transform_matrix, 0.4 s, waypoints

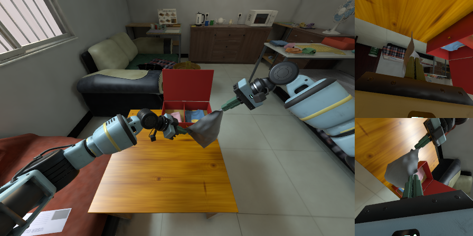R 612 -205 905, 15 62 -77, 23 74 63, 2. L 592 -32 765, 21 -73 -65, 97 25 3, 2. Base. Head 0 45. Camera 220 0 1234, 71 0 -71, 0 -100 0
right matrix: -0.960 0.235 0.151 0.612 0.277 0.736 0.617 -0.205 0.034 0.634 -0.772 0.905; gripper: 0.002
left matrix: -0.139 0.968 0.209 0.592 0.640 0.249 -0.727 -0.032 -0.756 0.032 -0.654 0.765; gripper: 0.002
base: 0.000 0.000 0.000
head: 0.001 0.787

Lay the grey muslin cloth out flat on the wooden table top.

right matrix: -0.909 0.375 0.181 0.612 0.391 0.621 0.679 -0.213 0.142 0.688 -0.712 0.896; gripper: 0.000
left matrix: -0.119 0.981 0.155 0.596 0.712 0.193 -0.675 -0.024 -0.692 0.030 -0.721 0.777; gripper: 0.000
head: 0.003 0.787
